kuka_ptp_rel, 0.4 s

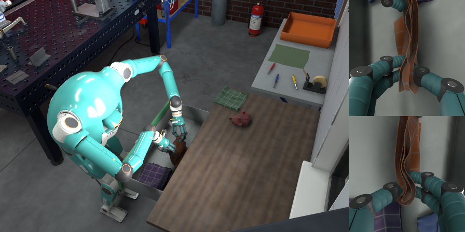R joints 80 21 -78 103 30 -79 94, 424 109 686, 40 24 -88, 90 8 43, 0, tips 0 -7 143, 12 8 145, -12 8 145. L joints 37 76 -43 119 65 -35 33, 432 220 687, 33 -49 -81, -88 15 -45, 0, tips 0 6 143, 12 -8 145, -12 -8 145. Torso joints 397. Base. Camera 958 -872 2078, -32 64 -70, 91 42 -4

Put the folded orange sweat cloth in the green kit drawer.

R: PTP_REL {A1 -2.15, A2 -0.59, A3 0.01, A4 -0.35, A5 2.10, A6 0.66, A7 -0.42}
L: PTP_REL {A1 -0.84, A2 -0.37, A3 -1.52, A4 -0.35, A5 2.23, A6 -0.96, A7 -0.80}
